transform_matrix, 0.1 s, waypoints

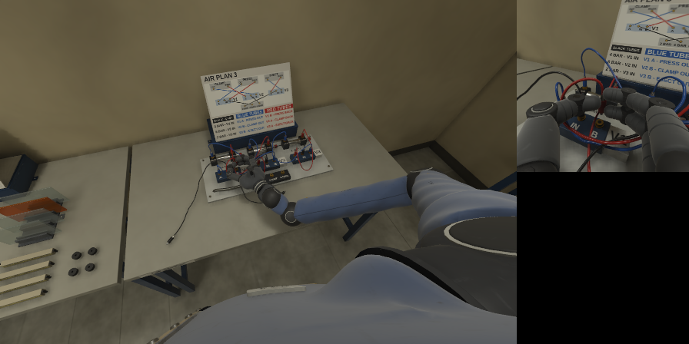R 739 -100 85, 93 34 -15, 34 -94 3, 3, tips 0 -14 160, 15 9 161, -15 13 162. Base. Head -16 53. Camera 126 -28 830, 57 -17 -80, -28 -96 0
matrix: 0.125 0.345 0.930 0.739 0.082 -0.938 0.337 -0.100 0.989 0.034 -0.145 0.085; gripper: 0.003; thumb: 0.000 -0.014 0.160; index: 0.015 0.009 0.161; middle: -0.015 0.013 0.162
base: 0.000 0.000 0.000
head: -0.287 0.929

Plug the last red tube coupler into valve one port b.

matrix: 0.125 0.345 0.930 0.739 0.082 -0.938 0.337 -0.099 0.989 0.034 -0.145 0.084; gripper: 0.000; thumb: 0.000 0.000 0.150; index: 0.015 -0.002 0.154; middle: -0.015 -0.002 0.154
base: 0.000 0.000 -0.001
head: -0.272 0.929
